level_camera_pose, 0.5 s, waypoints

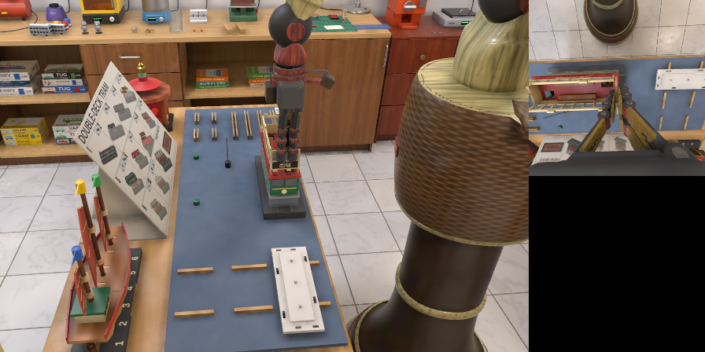R 54 535 893, 1 100 0, 11 0 -99, 3. Base. Camera 711, 1 56 83, 100 -1 0
R514634473501600500511500401003 B500500500

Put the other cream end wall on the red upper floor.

R514638474501600500511500401000
